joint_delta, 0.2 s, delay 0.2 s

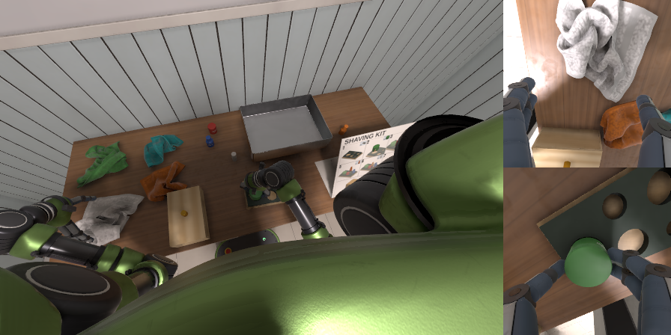R joints -15 -27 135 27 -79 137, 314 -108 64, 1 0 -100, -50 -86 0, 50, tips 0 -34 145, 12 33 146, -12 34 147. L joints 51 4 126 33 -103 139, 368 489 164, 0 0 -100, 100 -8 0, 126, tips 0 75 145, 12 -74 147, -12 -74 147. Torso joints 676. Base. Camera 90 -18 810, 41 -13 -90, -31 -95 0

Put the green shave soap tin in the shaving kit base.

R501497485502515491485t500514497i500489498m500488498 B500500500
